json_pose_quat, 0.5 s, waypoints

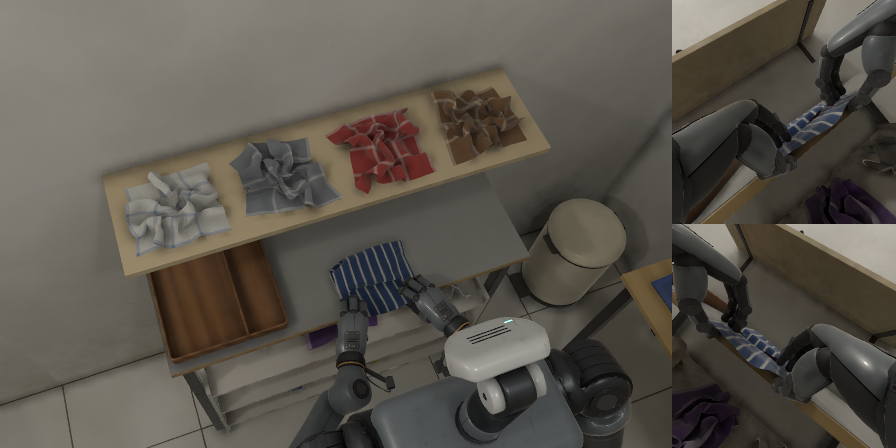R 440 -118 7, 67 24 -70, 66 23 71, 19, tips 17 31 123, 25 66 124, 6 66 124, -14 64 121. L 443 9 5, 66 -25 -71, -66 25 -71, 22, tips 17 -27 124, 25 -65 124, 6 -66 124, -14 -63 121. Base. Camera -73 291 1501, 44 -19 -88, -34 -94 3
{"right": {"position": [0.440, -0.118, 0.007], "rotation": [0.221, 0.532, 0.753, 0.319], "gripper": 0.019, "thumb": [0.017, 0.031, 0.123], "index": [0.025, 0.066, 0.124], "middle": [0.006, 0.066, 0.124], "ring": [-0.014, 0.064, 0.121]}, "left": {"position": [0.443, 0.009, 0.005], "rotation": [0.217, -0.527, 0.759, -0.314], "gripper": 0.022, "thumb": [0.017, -0.027, 0.124], "index": [0.025, -0.065, 0.124], "middle": [0.006, -0.066, 0.124], "ring": [-0.014, -0.063, 0.121]}, "base": [0.000, 0.000, 0.000]}

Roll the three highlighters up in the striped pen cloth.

{"right": {"position": [0.437, -0.118, 0.011], "rotation": [0.214, 0.535, 0.757, 0.309], "gripper": 0.011, "thumb": [0.017, 0.032, 0.123], "index": [0.025, 0.061, 0.125], "middle": [0.006, 0.061, 0.125], "ring": [-0.014, 0.061, 0.121]}, "left": {"position": [0.441, 0.009, 0.009], "rotation": [0.211, -0.530, 0.763, -0.305], "gripper": 0.000, "thumb": [0.017, -0.035, 0.122], "index": [0.025, -0.062, 0.124], "middle": [0.006, -0.062, 0.124], "ring": [-0.014, -0.059, 0.121]}, "base": [0.000, 0.000, 0.001]}
